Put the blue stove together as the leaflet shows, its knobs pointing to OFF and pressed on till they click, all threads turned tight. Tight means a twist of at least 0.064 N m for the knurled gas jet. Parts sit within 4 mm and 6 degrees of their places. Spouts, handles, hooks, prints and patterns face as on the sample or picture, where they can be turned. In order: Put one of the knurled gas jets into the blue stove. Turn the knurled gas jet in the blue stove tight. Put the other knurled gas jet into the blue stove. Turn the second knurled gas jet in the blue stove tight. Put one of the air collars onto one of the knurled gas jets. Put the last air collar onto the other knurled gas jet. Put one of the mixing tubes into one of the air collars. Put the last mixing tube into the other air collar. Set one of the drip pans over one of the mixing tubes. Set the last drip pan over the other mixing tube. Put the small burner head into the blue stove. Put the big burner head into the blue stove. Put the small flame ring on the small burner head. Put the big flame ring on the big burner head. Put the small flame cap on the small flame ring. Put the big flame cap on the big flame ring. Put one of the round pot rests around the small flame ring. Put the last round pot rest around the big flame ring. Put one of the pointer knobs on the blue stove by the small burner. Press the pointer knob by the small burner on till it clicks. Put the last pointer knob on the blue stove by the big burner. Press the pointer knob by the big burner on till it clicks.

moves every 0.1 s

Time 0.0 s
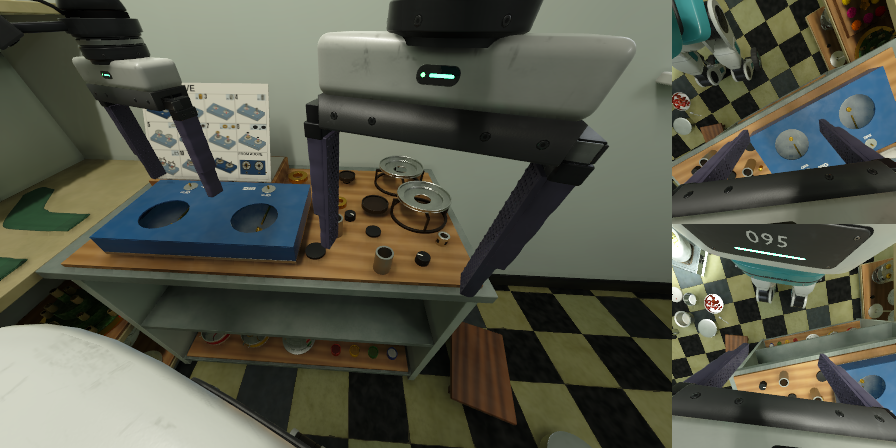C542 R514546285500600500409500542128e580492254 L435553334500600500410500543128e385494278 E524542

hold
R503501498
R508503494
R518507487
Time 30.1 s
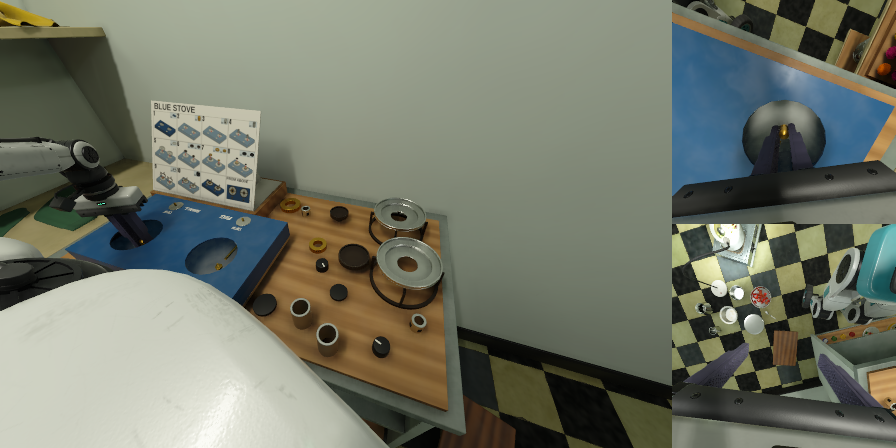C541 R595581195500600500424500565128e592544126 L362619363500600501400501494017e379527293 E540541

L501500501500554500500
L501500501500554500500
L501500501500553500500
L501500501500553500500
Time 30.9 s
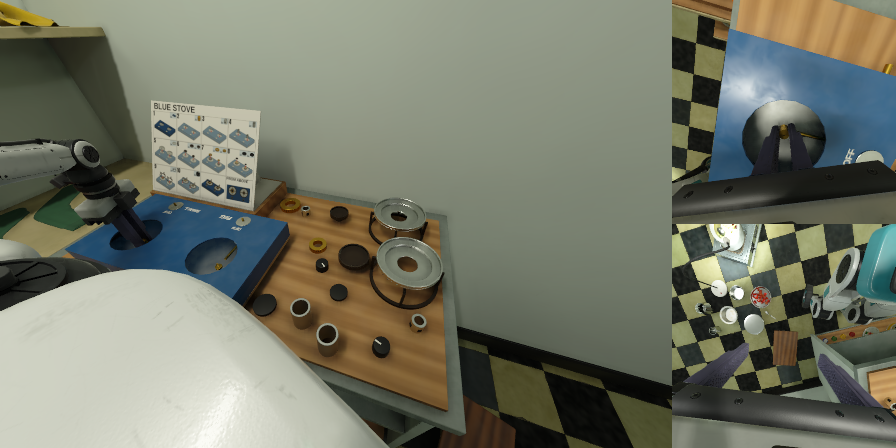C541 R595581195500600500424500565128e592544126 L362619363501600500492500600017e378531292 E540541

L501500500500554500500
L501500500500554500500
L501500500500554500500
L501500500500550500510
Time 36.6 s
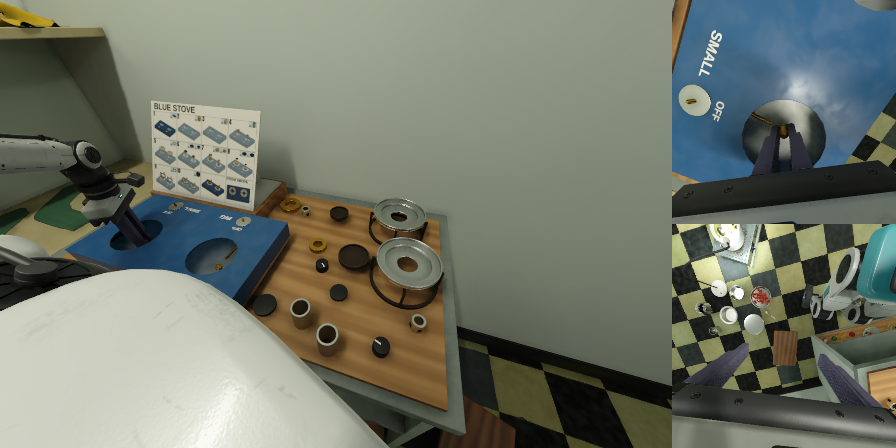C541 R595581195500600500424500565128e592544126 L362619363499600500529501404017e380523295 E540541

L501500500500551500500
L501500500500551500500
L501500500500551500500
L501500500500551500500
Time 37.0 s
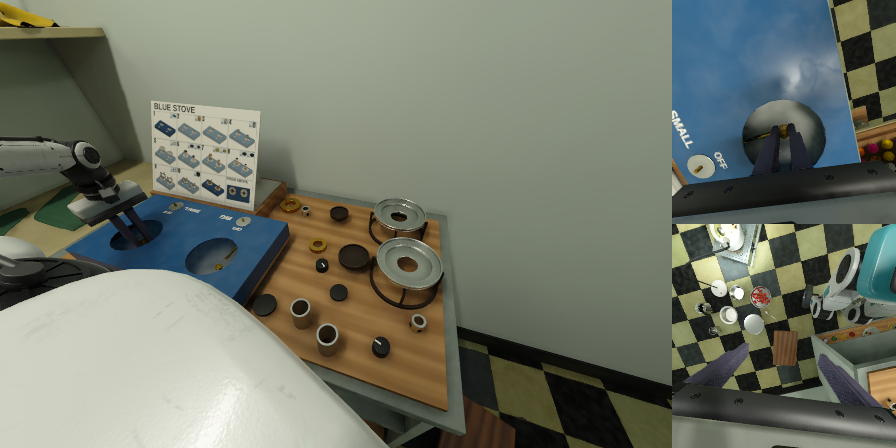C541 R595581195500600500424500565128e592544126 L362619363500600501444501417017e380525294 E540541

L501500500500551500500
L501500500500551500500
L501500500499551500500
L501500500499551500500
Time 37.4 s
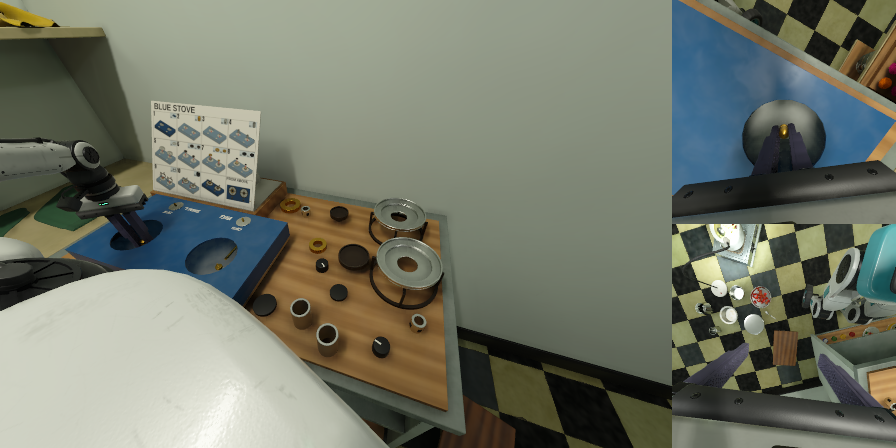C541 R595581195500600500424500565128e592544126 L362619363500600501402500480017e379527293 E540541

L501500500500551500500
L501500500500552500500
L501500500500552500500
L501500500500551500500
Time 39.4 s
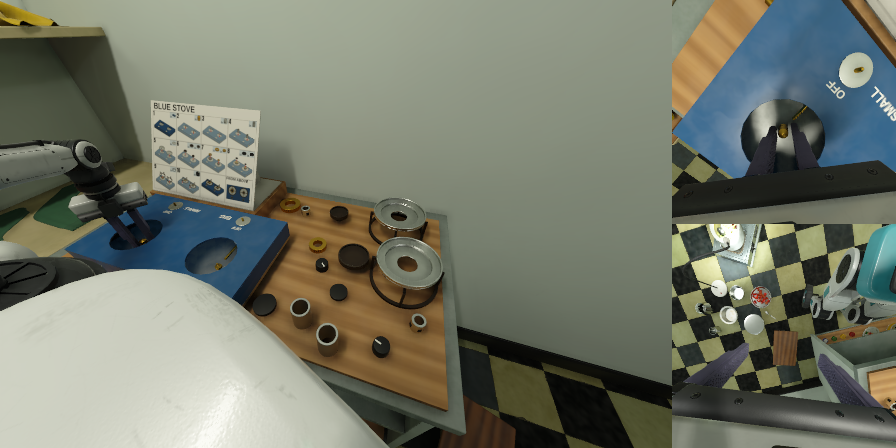C541 R595581195500600500424500565128e592544126 L363619363500600500584500555027e378532292 E540541

L500500500500451500500
L500500500500450500500
L500500500500449500500e500500501
L500500500500449500500
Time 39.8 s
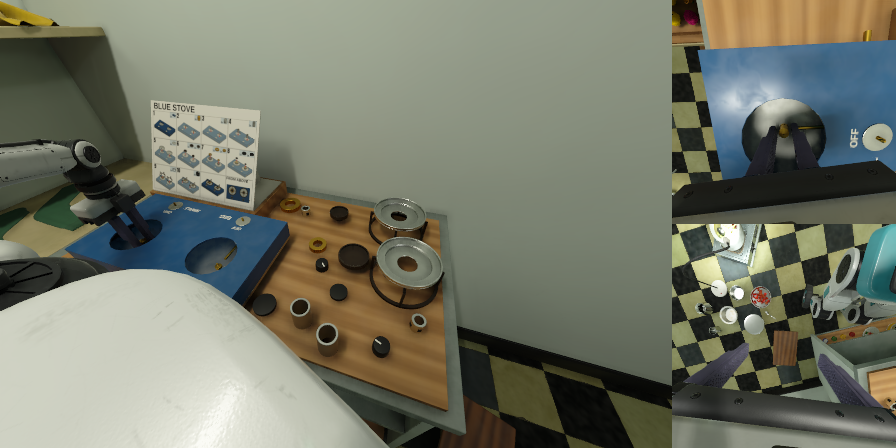C541 R595581195500600500424500565128e592544126 L363619363500600500522500598027e378531292 E540541

L500500500500450500500
L500500500499450500500
L500500500500449500500
L500500500500449500500
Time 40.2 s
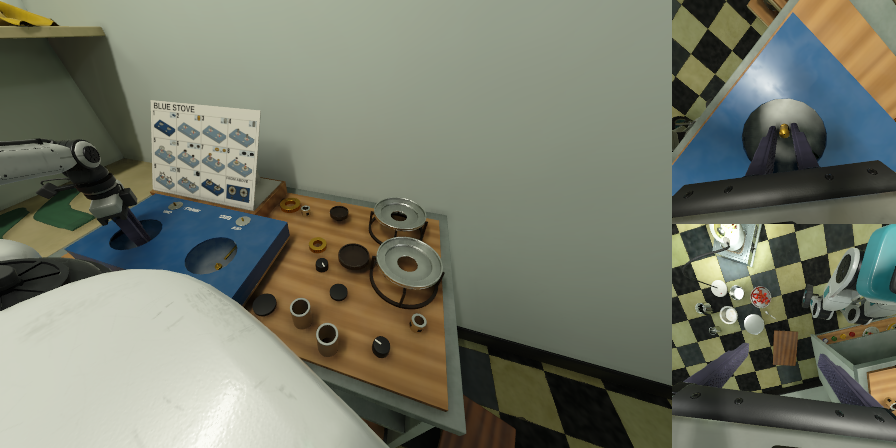C541 R595580195500600500424500565128e592544126 L363619363501600500439500579027e378530292 E540541

L500500500500450500500
L500500500500450500500
L500500500500449500500
L500500500500449500500
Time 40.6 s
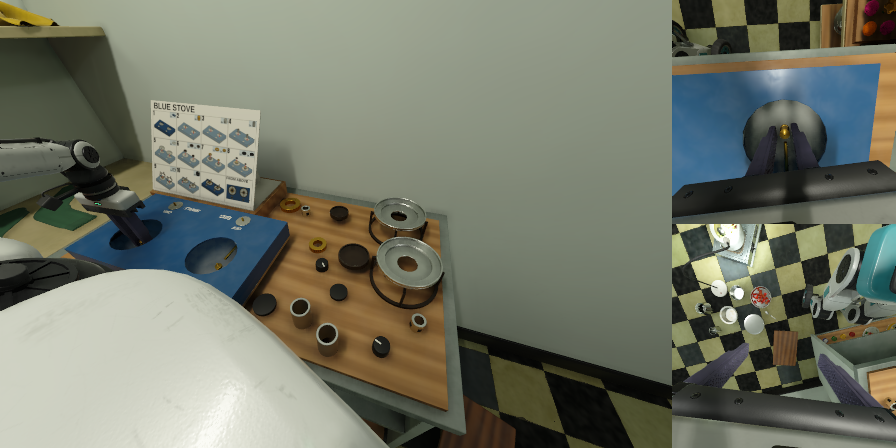C541 R595580195500600500424500565128e592544126 L363619363501600500401500513027e379528293 E540541

L500500500500450500500
L500500500500450500500e500499500
L500500500500449500500
L500500500500449500500
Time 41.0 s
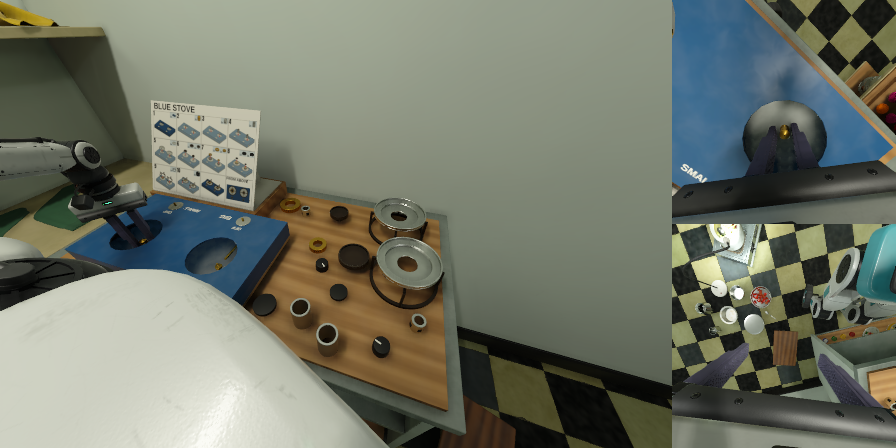C541 R595581195500600500424500565128e592544126 L363619363500600501420500440027e379527293 E540541

L500500500500449500500
L500500500500449500500
L500500500500450500500
L500500500501450500500
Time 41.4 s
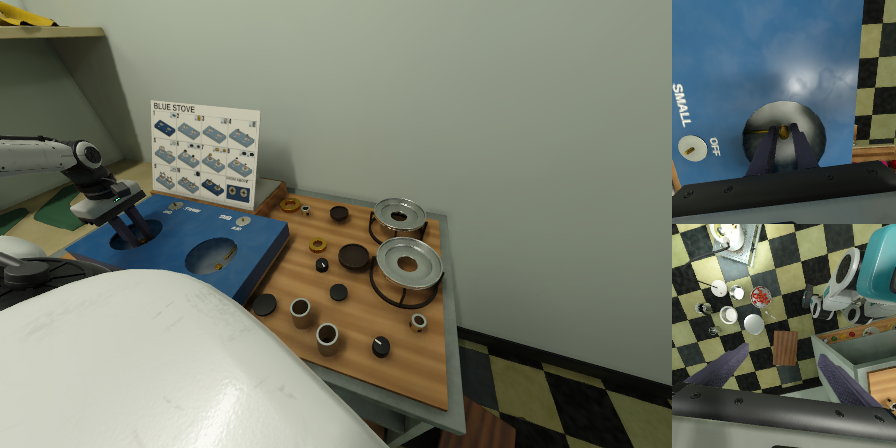C541 R595581195500600500424500565128e592544126 L363619363499600500486500401027e380525294 E540541

L500500500501449500500
L500500500500449500500
L500500500500450500500
L500500500500450500500
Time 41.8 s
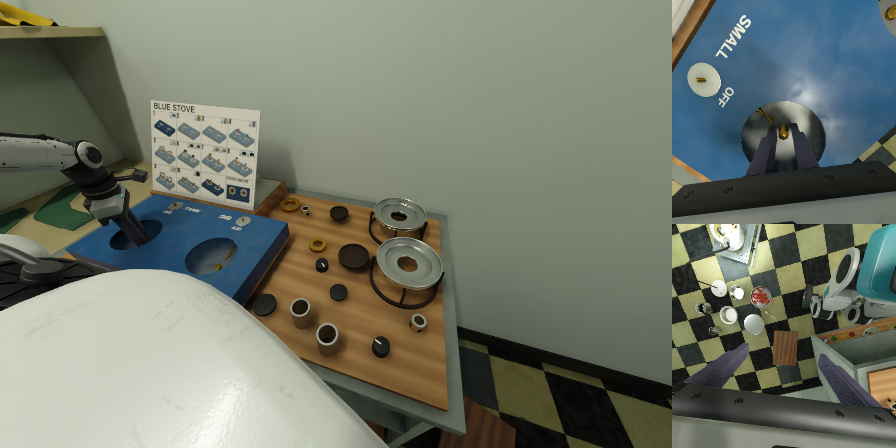C541 R595581195500600500424500565128e592544126 L363619363499600500560501420027e381522295 E540541

L499499500500449500500
L500500500500449500500
L500500500501450500500
L500500500501453500500
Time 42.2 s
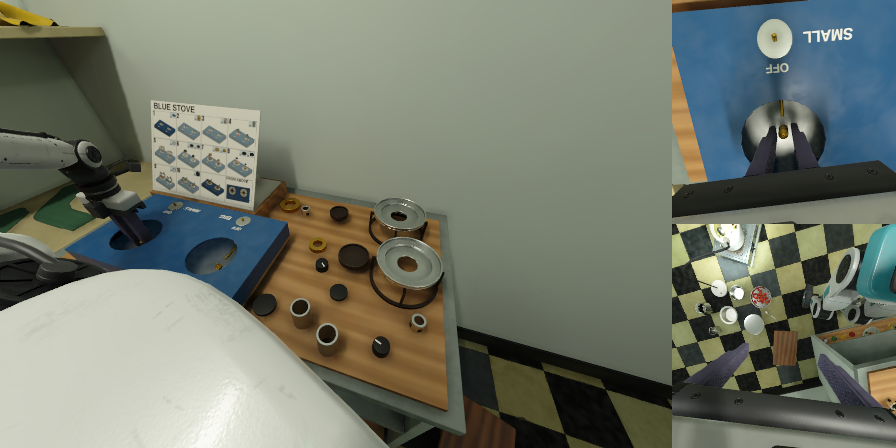C541 R595581195500600500424500565128e592544126 L363619363499600500599501484027e382520297 E540541

L500500500500471500500
hold
L500500500500499500500
L500500500500500500474
hold
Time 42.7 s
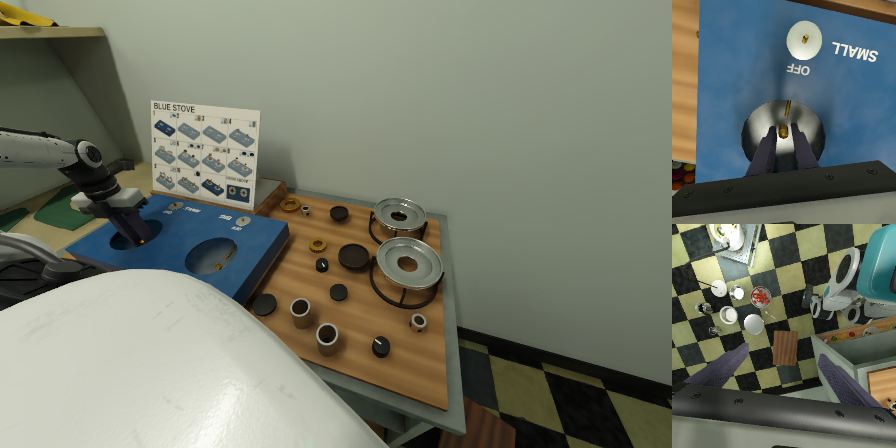C541 R595581195500600500424500565128e592544126 L363619363499600500600501502027e383520298 E540541

hold
hold
hold
hold
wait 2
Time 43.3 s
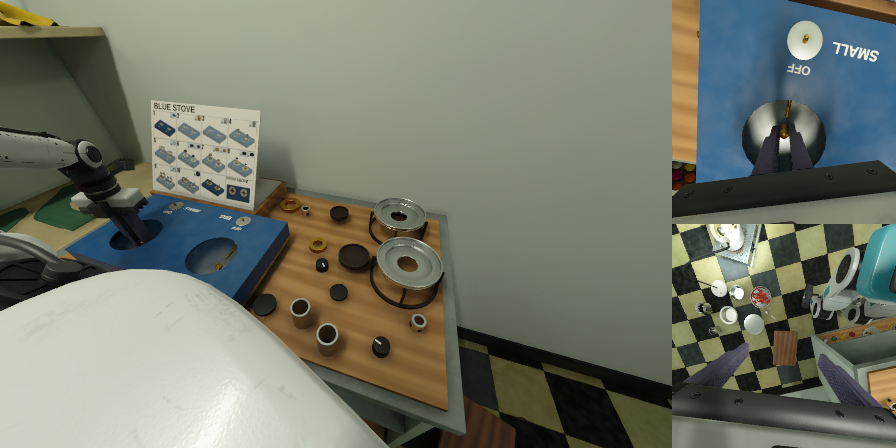C541 R595581195500600500424500565128e592544126 L362619363499600500600501501017e383520298 E540541

L501500500500522500500
L501500500500544500500
L501500500500550500500
L501500500500551500500
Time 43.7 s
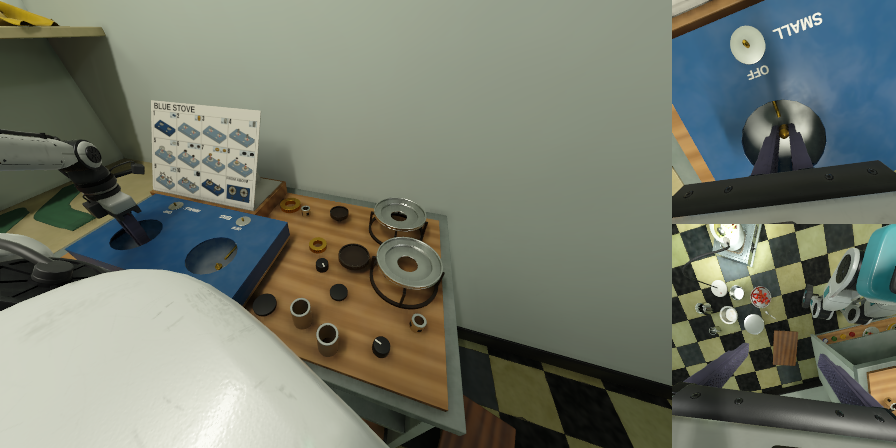C541 R595581195500600500424500565128e592544126 L362619363499600500582501443017e382521297 E540541

L501500500500551500500
L501500500500551500500
L501500500500551500500
L501500500500551500500
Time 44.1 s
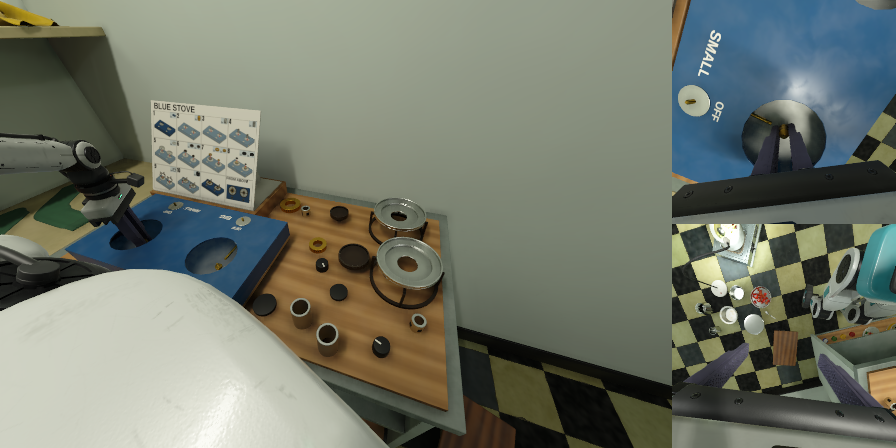C541 R595581195500600500424500565128e592544126 L362619363499600501519501402017e381523295 E540541

L501500500500551500500
L501500500500551500500
L501500500500551500500
L501500500500552500500
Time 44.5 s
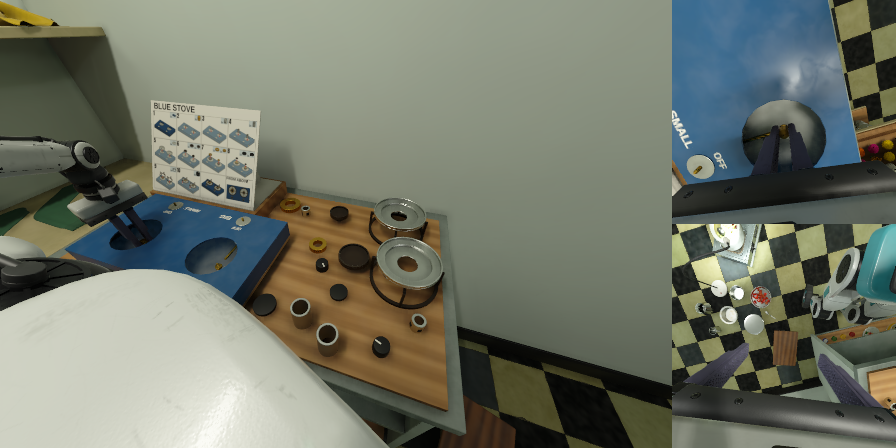C541 R595581195500600500424500565128e592544126 L362619363500600501444501417017e380525294 E540541

L501500500500552500500
L501500500500551500500
L501500500500551500500
L501500500500551500500
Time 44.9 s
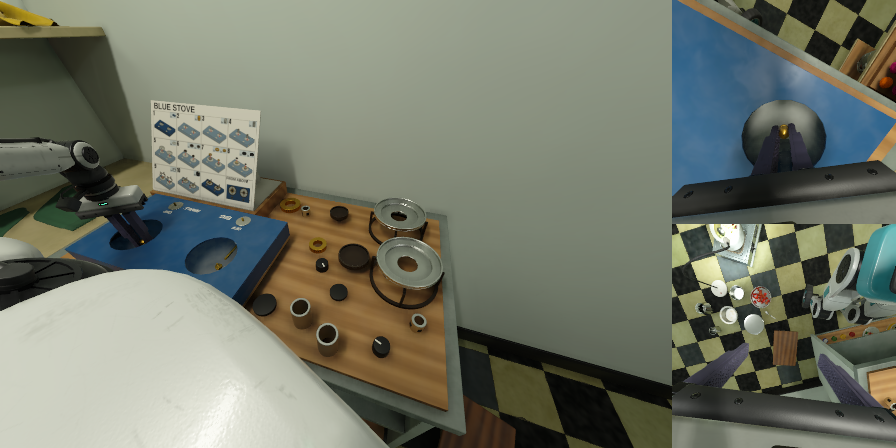C541 R595581195500600500424500565128e592544126 L362619363501600501402501480017e379527293 E540541

L501500500500551500500
L501500500500551500500
L501500500500551500500
L501500500500552500500
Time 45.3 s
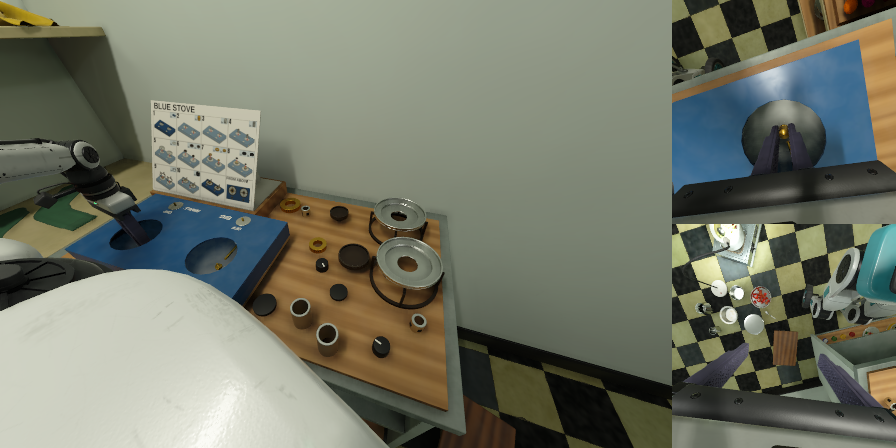C541 R595581195500600500424500565128e592544126 L362619363501600500416501555017e379529293 E540541

L501500500500552500500
L501500500500551500500
L501500500500551500500
L501500500500551500500
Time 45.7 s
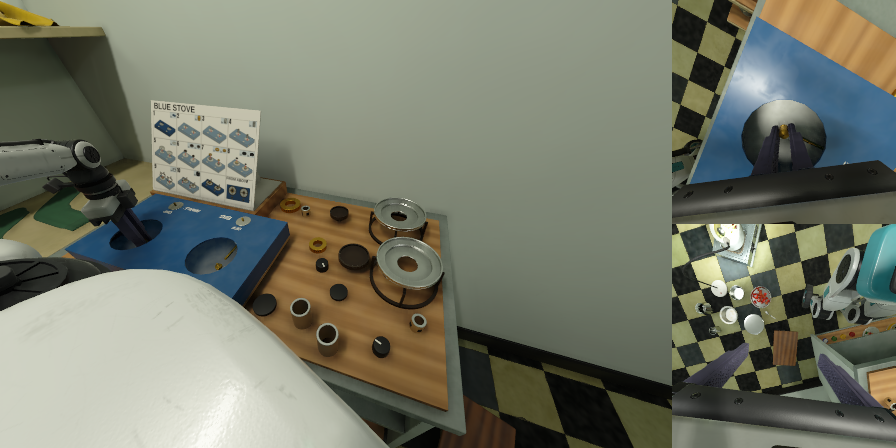C541 R595581195500600500424500565128e592544126 L363619363501600499479501598017e378530293 E540541

L501500500500551500500
L501500500500551500500
L501500500500551500500e498507497
L501500500500551500500
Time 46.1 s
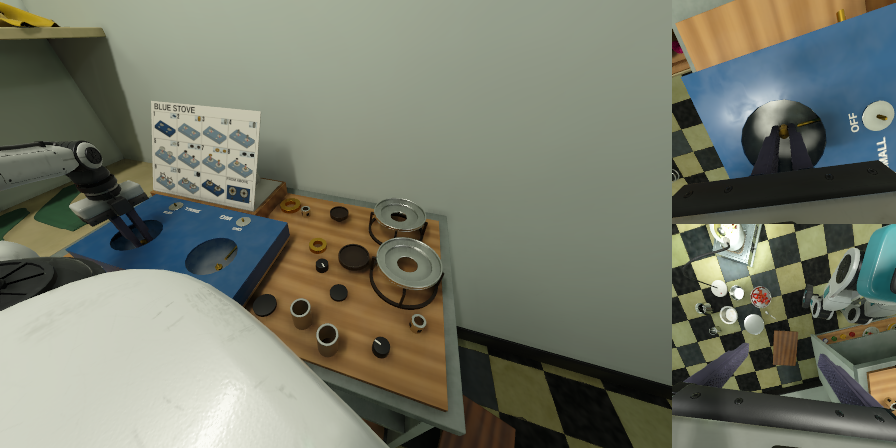C541 R595581195500600500424500565128e592544126 L363620363500600499554501584017e378533292 E540541

L501500500500552500500
L501500500500548500510
L501500500500529500509
L501500500500510500500
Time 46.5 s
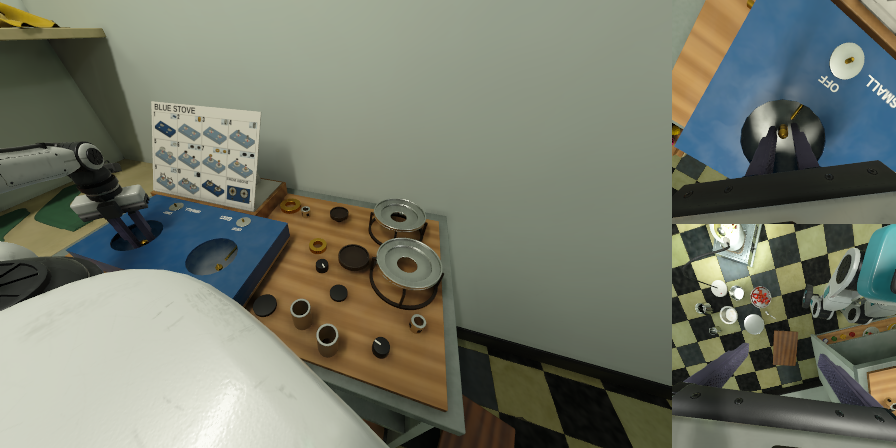C541 R595581195500600500424500565128e591544126 L363620363500600499590501544027e378534292 E540541

hold
L499500499500496500500
L499500499500477500500
L500500500500457500500
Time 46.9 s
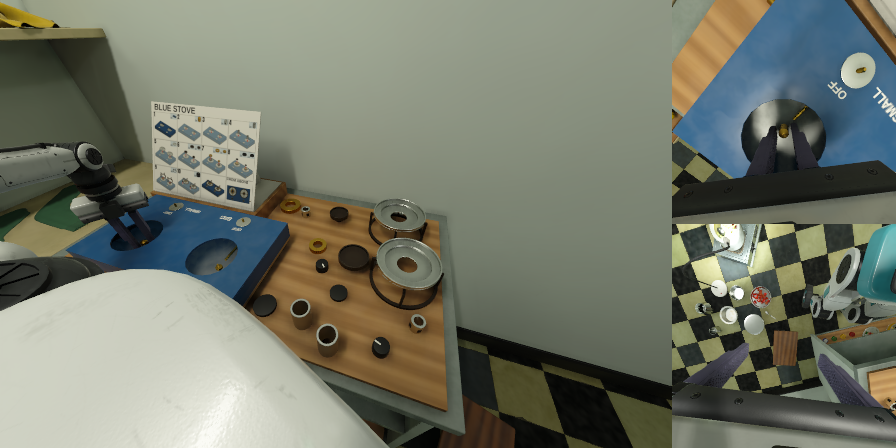C541 R595581195500600500424500565128e591544126 L363620362500600499578501563026e378534292 E540541

L501500501500448500500
L500500500500447500500
L500500500500447500500
L500500500500447500500
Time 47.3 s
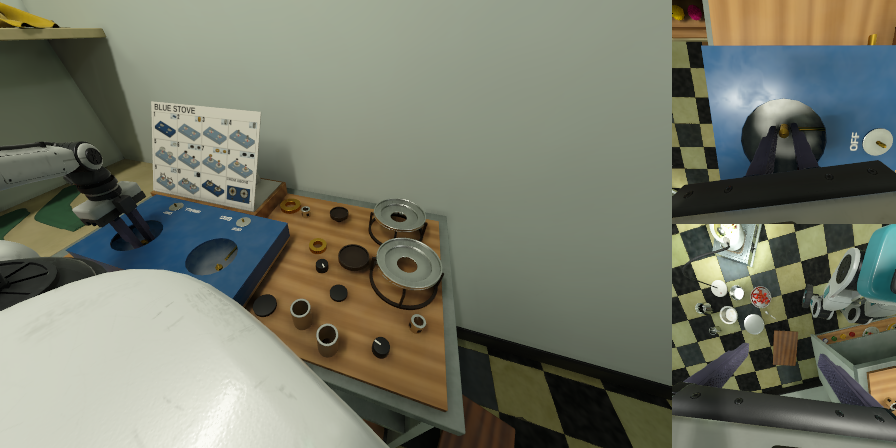C541 R595581195500600500424500565128e591544126 L363620363500600499507501600026e378532292 E540541

L500500500500447500500
L500499500500446500500
L500500500500446500500
L500500500500447500500
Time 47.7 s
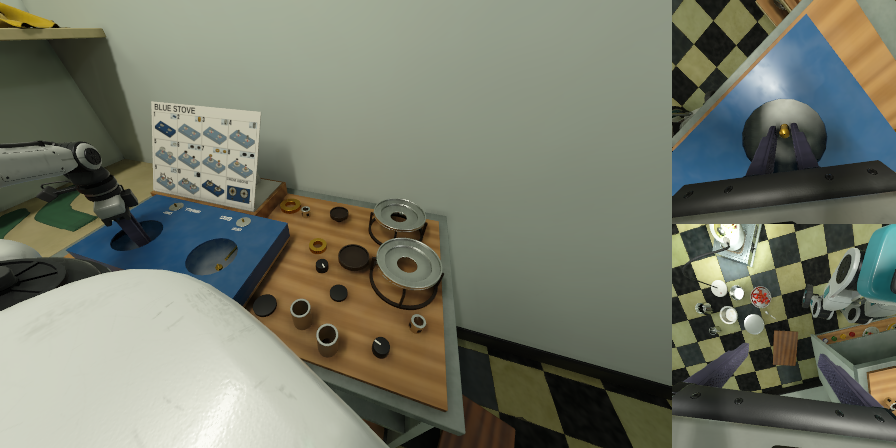C541 R595581195500600500424500565128e591544126 L363620363501600500431501573026e378531293 E540541

L500500500500447500500
L500500500500447500500
L500500500500447500500e500500500
L500500500500447500500
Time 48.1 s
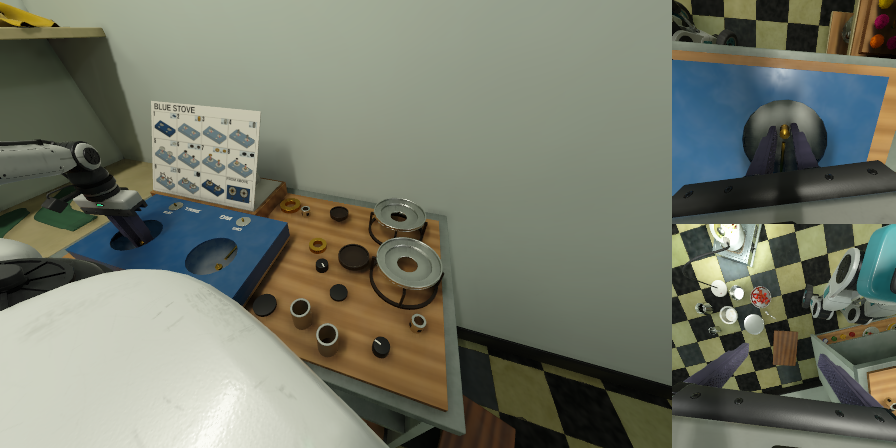C541 R595581195500600500424500565128e591543126 L363619363501600501400501500026e378529293 E540541

L500500500500447500500
L500500500500447500500
L500500500500447500500
L500500500500447500500
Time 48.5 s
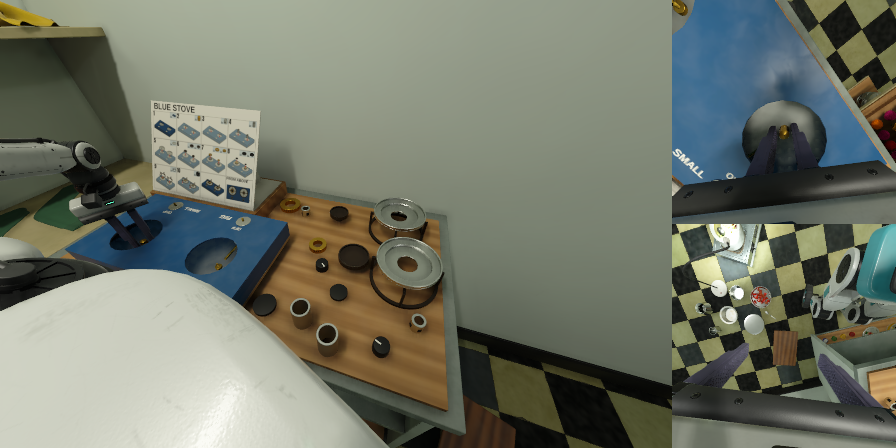C541 R595581195500600500424500565128e592544126 L363619363500600501432500427026e379527293 E540541

L500500500500446500500
L500500500500446500500
L500500500500447500500
L500500500500447500500
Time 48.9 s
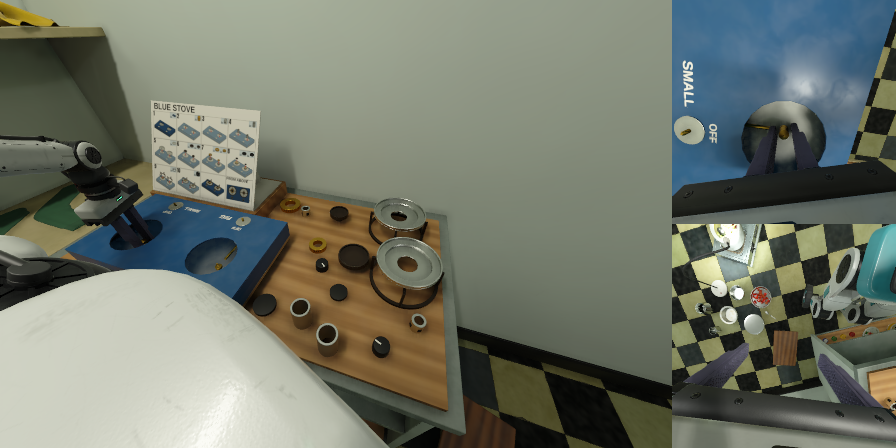C541 R595581195500600500424500565128e592544126 L363619363499600500508500400026e380524295 E540541

L500500500501447500500
L500500500501451500500
L500500500500470500500
L500500501500490500500
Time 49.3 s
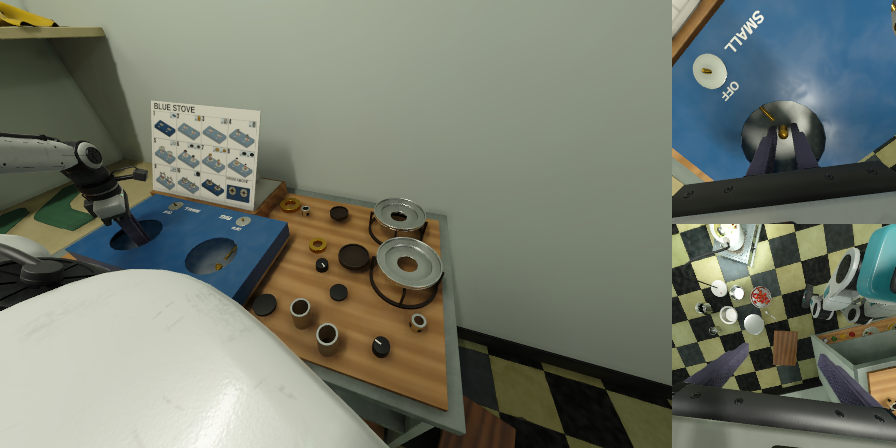C541 R595581195500600500424500565128e592544126 L363619363499600500561501421026e381523296 E540541

hold
L500500500500500500474
hold
hold
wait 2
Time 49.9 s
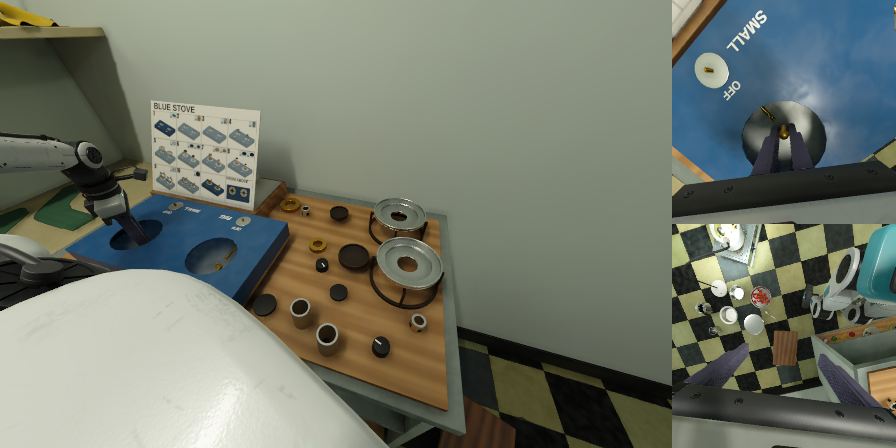C541 R595581195500600500424500565128e592544126 L363619363499600500561501421017e381523296 E540541

hold
L500500499
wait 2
L500500499500523500500
L500500499500546500500
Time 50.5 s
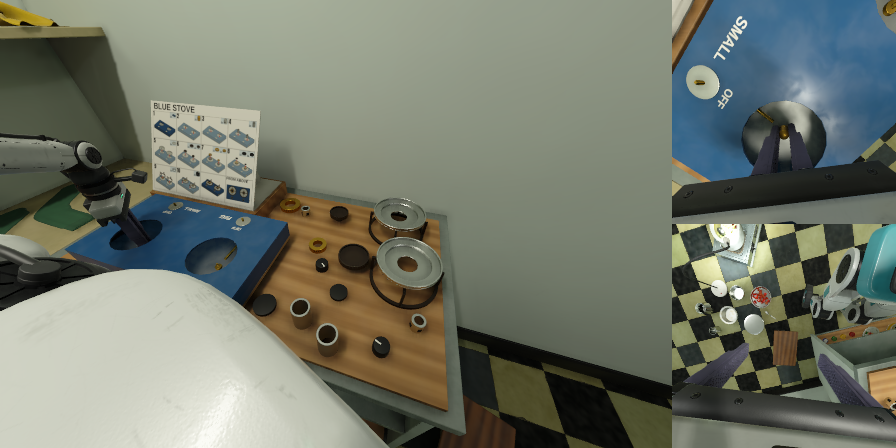C541 R595581195500600500424500565128e592544126 L363619363499600501540501408017e381523295 E540541

L500500499500552500500
L500500500500553500500
L500500500500553500500
L500500500500553500500
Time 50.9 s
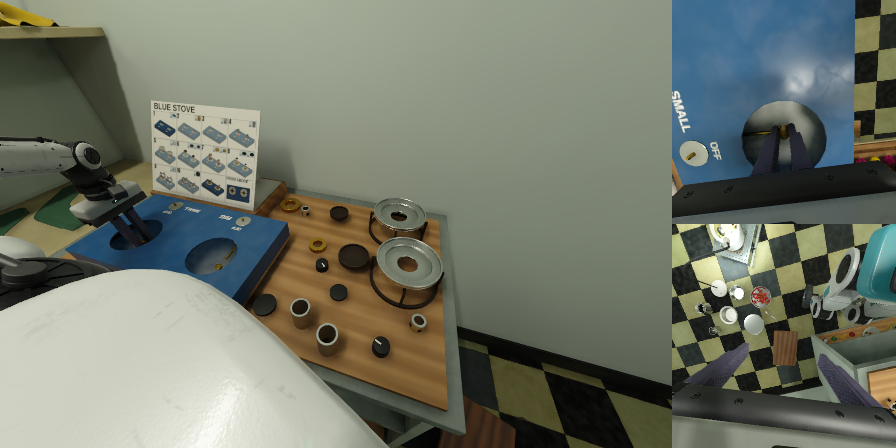C541 R595581195500600500424500565128e592544126 L363619363500600501461501408017e380525294 E540541

L500500500500553500500
L500500500500553500500
L500500500500553500500
L501500501500553500500
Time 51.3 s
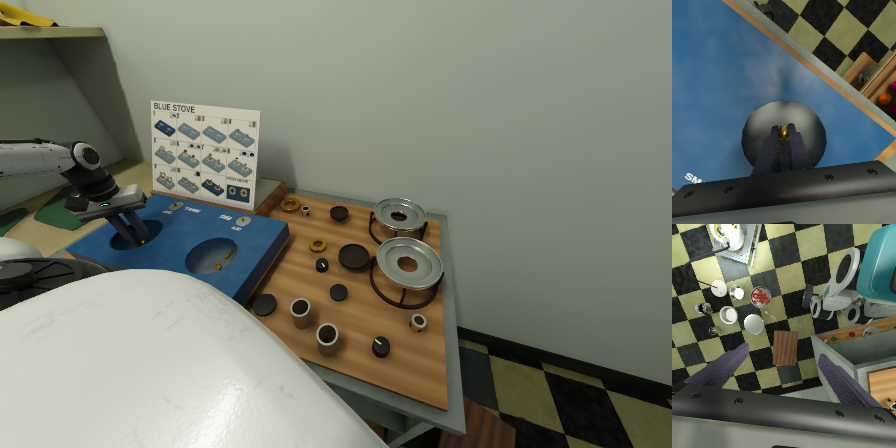C541 R595581195500600500424500565128e592544126 L363619362501600501406501466017e379527293 E540541

L501500501500554500500
L501500501500554500500
L501500501500553500500
L501500501500553500500
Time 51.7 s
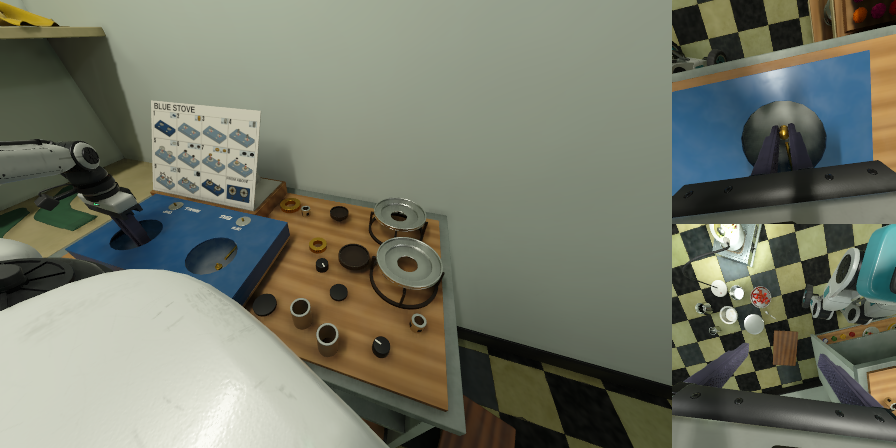C541 R595581195500600500424500565128e592544126 L362619362501600500411501546017e378529293 E540541

L502500501500554500500
L502500500500554500500
L502500500500553500500
L502500500500553500500
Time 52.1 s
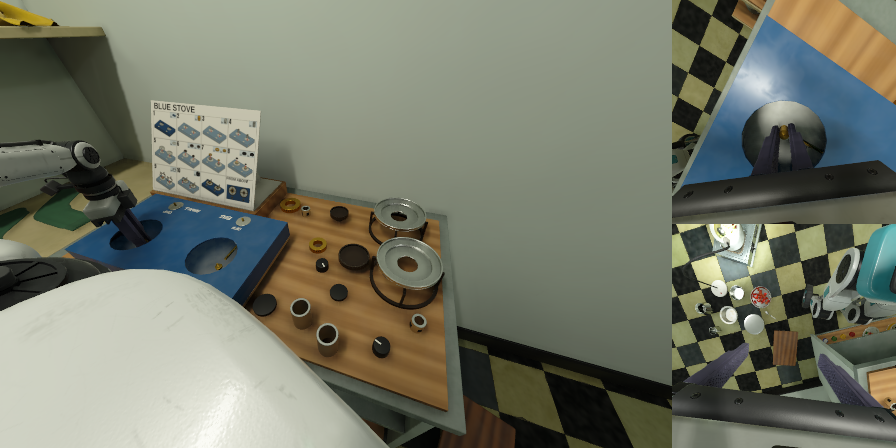C541 R595581195500600500424500565128e592544126 L362619363501600500473500596017e378530292 E540541

L502500500500554500500
L502500500500554500500
L502500500500553500500
L502500499500554500500e498507498
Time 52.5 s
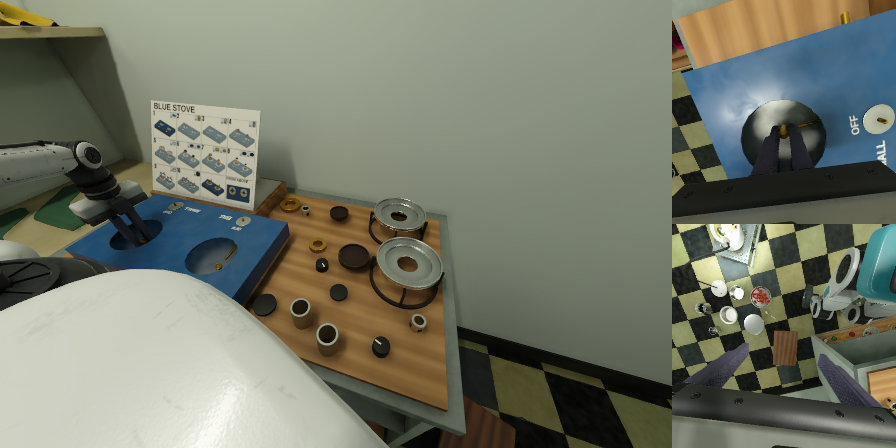C541 R595581195500600500424500565128e592544126 L363619363500600500552500586018e378532292 E540541

L501500499500554500500
L500500500499550500500
L500500500500532500500
hold
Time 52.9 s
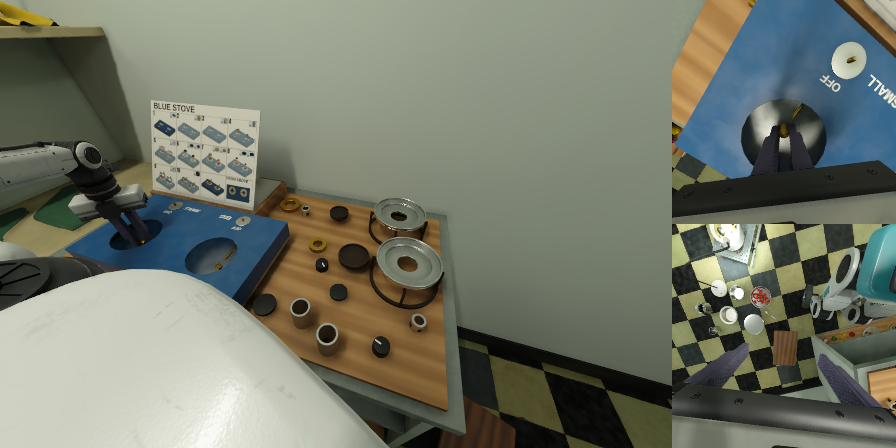C541 R595580195500600500424500565128e592544126 L362619362500600500590500543017e377533291 E540541

hold
hold
L501500501500501500510
L501500501500501500509
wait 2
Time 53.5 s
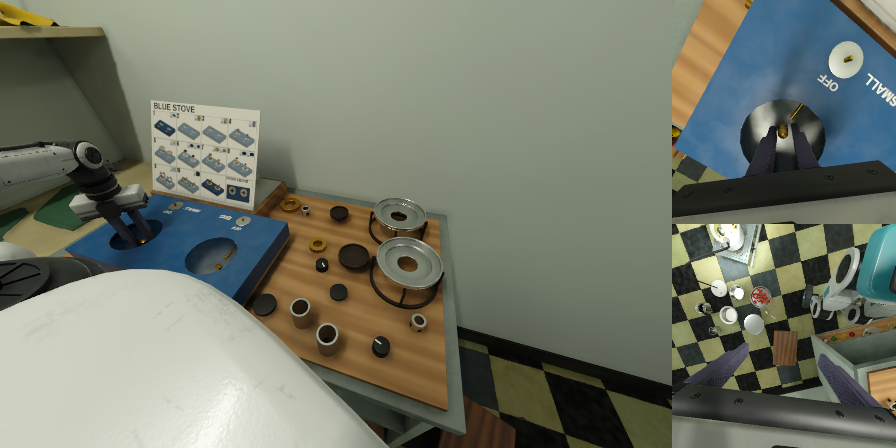C541 R595580195500600500424500565128e592544126 L363619363500600500590500543027e377533291 E540541

hold
hold
L499496499
L499490499
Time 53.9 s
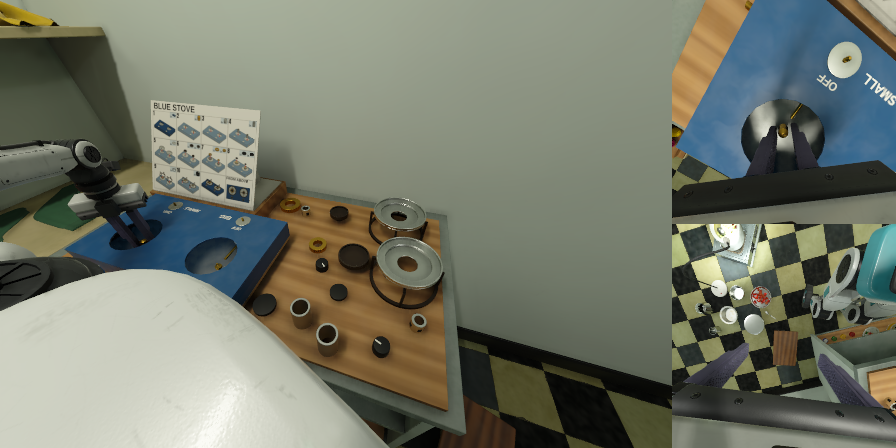C541 R595580195500600500424500565128e592544126 L363618363500600500591500542026e377533291 E540541

L500480500
L500467500
L510462502499497500500
L528467507499493500500
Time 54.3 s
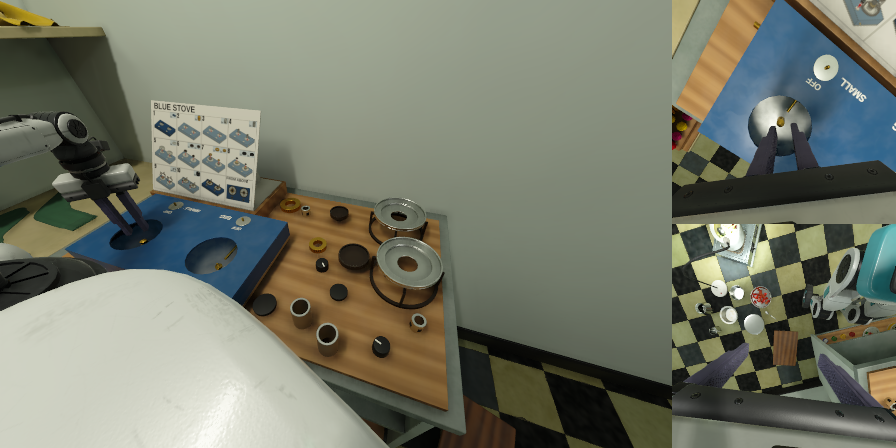C541 R595581195500600500424500565128e592544126 L366604363499600499589501545026e377530290 E540541

L542476512500490500500
L548486514500488500500
L550493514500487500500
L551496514500487500500
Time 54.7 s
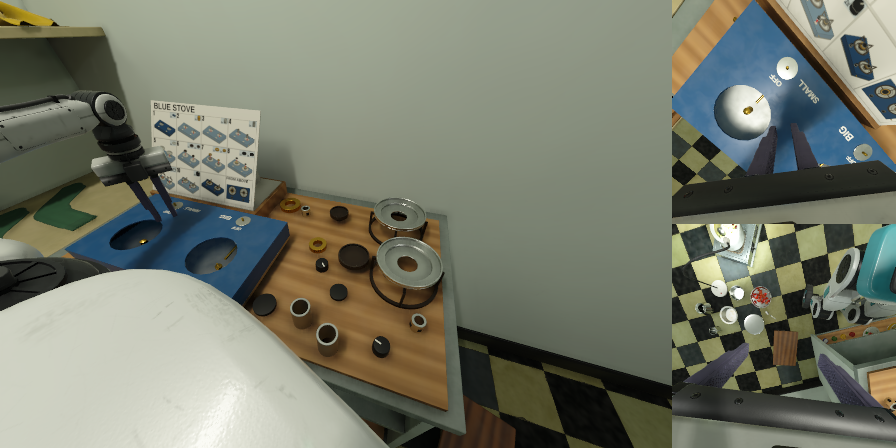C541 R595581195500600500424500565128e592544126 L385598369499600500581501559026e379529294 E540541

L551498514500487499500
L552498515500487499500
L552498515500488500500
L551499514500488500500
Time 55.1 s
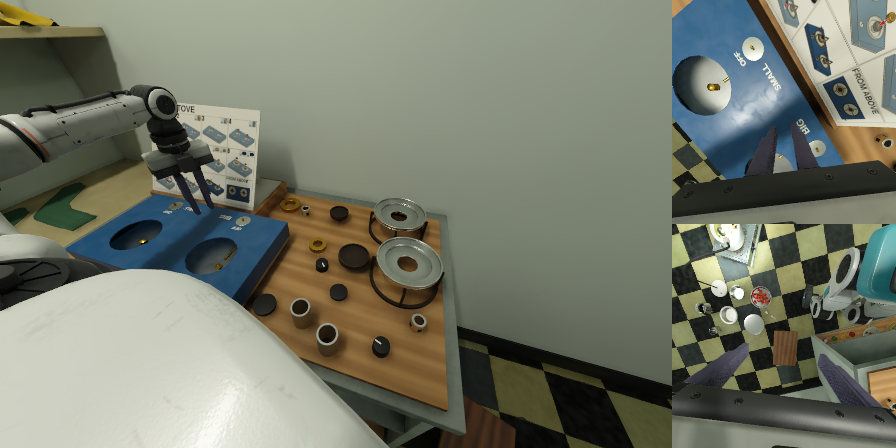C541 R595580195500600500424500565128e592544126 L411597376499600500566501575026e384532304 E540541

L551499514500487500500
L551498514500487499500
L551499514500487499500
L551500515500487500500
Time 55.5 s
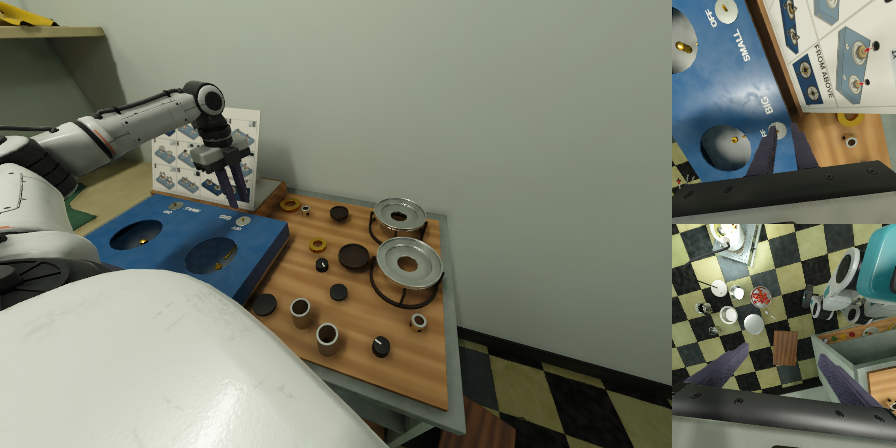C541 R595580195500600500424500565128e592544126 L431596381500600499552501586026e393538317 E540541

L549502514500488500500
L545505512500489500500e528509524
L534507510501491500500e522504517
R500500500 L520509506501495500500
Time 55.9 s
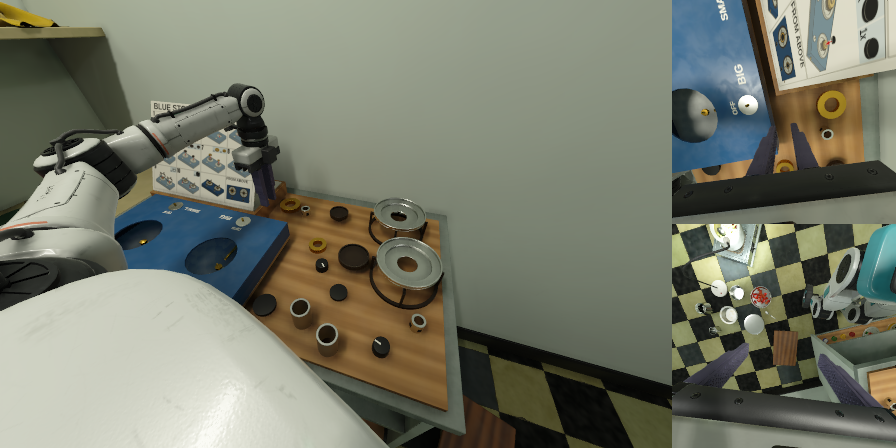C541 R595581195500600500424500565128e591544126 L451599386499600499536501593026e406542328 E540541

L509509502
L503507501500499499500
hold
L499501500500500500500
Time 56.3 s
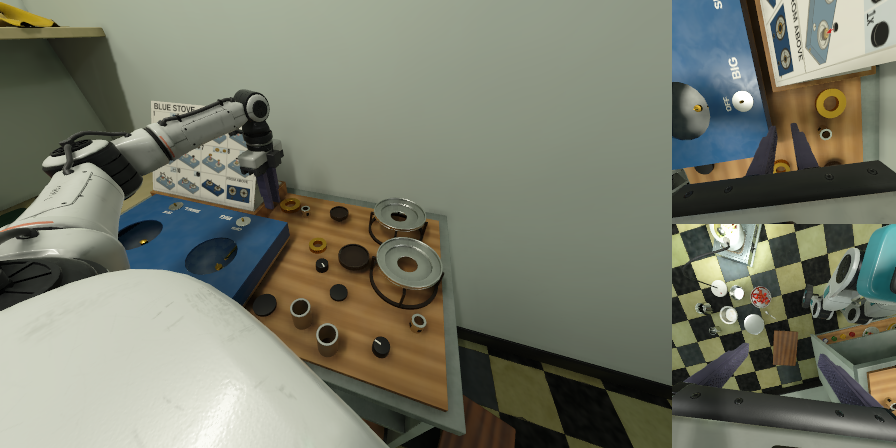C541 R595581195500600500424500565128e592544126 L453602387500600499535501594026e407543328 E540541

hold
hold
L499494499
L495487499
L481481498500499500500
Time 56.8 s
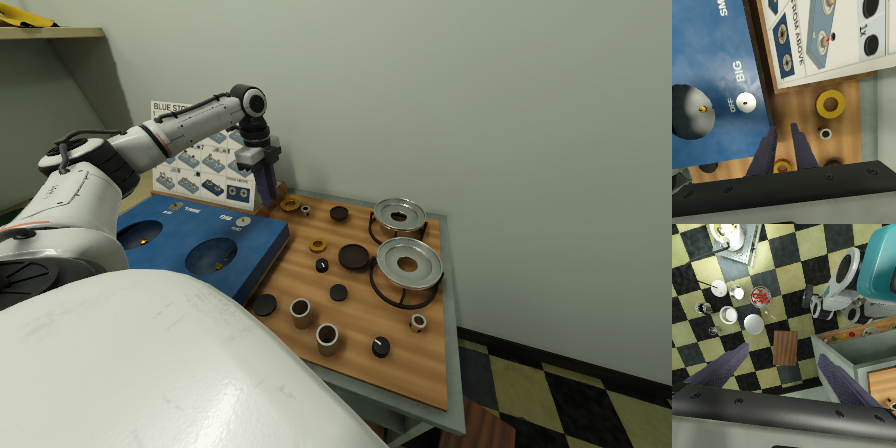C541 R595581195500600500424500565128e592544126 L452599387500600499535501594026e407543328 E540541

L467479496
L456483494500498500500
L450489493500498500500
L447493493500498500500
